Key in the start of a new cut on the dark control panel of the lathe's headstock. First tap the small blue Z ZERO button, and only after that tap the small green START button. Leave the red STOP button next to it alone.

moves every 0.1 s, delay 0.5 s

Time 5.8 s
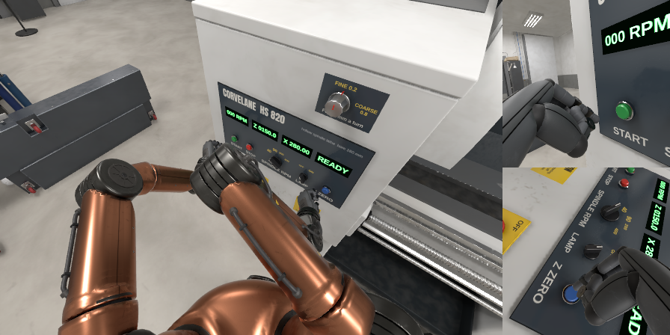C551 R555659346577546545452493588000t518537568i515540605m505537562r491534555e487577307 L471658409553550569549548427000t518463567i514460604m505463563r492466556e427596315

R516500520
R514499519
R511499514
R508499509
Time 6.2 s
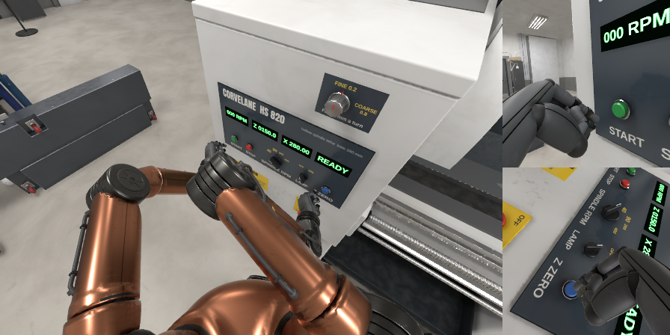C551 R555659345578542547452492587000t518537568i515540605m505537562r491534555e486580307 L472660410553547570550549429000t518463567i514460604m505463563r492466556e428599316

R505499505i500499500
hold
hold
Ri499505502 L501500500
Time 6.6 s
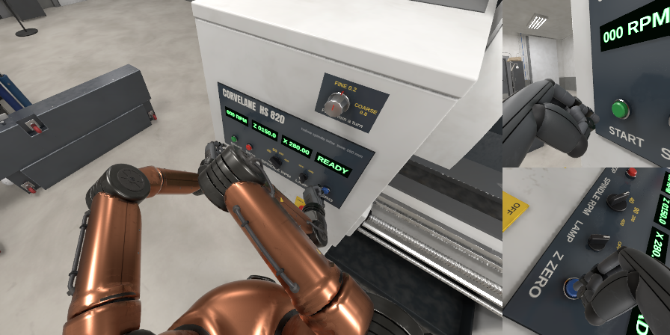C551 R560659353578542546452492587000t518537568i515540605m505537562r491534555e491580311 L472660410553547570550549429000t518463567i514460604m505463563r492466556e428599316

R501500499 L502500501
R494500490i499506502 L507500508
R483500479i498507502 L513499515
R470500470 L514499517
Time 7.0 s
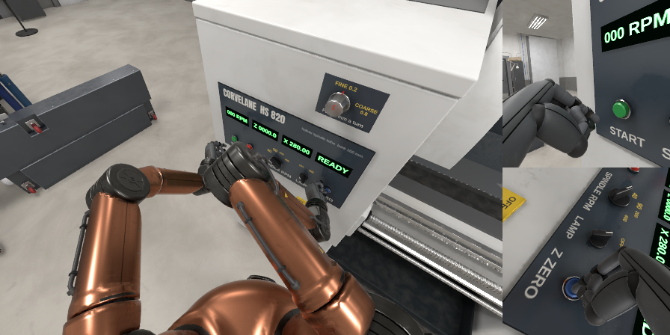C551 R562659356578542547452492587000t518537568i515535603m505537562r491534555e493580313 L472660410553547570550549429000t518463567i514460604m505463563r492466556e428599316

R460499467i500502501 L513499516
R457499472i500501500 L510499513
R461500479i500501501 L507499509
R476500488 L505500505
